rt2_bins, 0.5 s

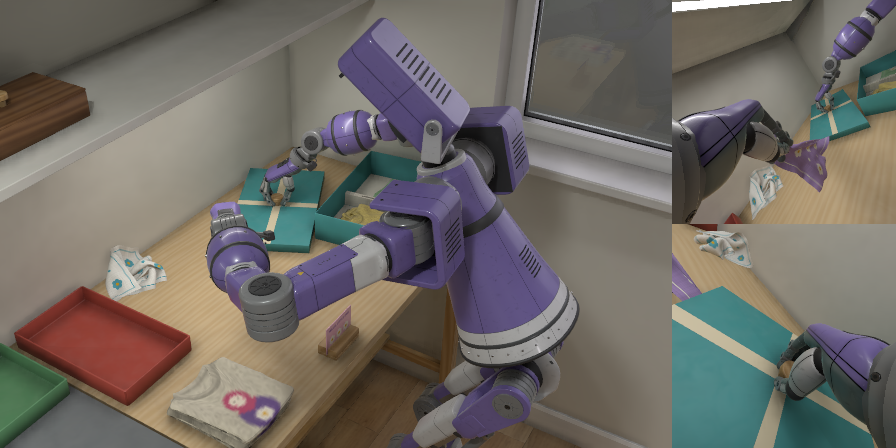R 673 -279 39, 1 4 -100, 91 40 3, 15, tips 16 35 122, 22 62 124, 5 68 124, -12 62 122. L 515 148 231, 30 -33 -90, -60 67 -44, 0, tips 14 -52 121, 24 -62 128, 4 -42 123, -13 -47 122. Base. Camera -444 1368 1281, 41 -73 -55, -87 -49 0

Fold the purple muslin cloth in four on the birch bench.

0 128 128 128 128 128 128 255 128 128 128 128 128 128 128 128 128 128 128 128 125 139 111 132 131 128 254 128 128 128 128 128 128 128 128 128 128 128 128 128 128 128
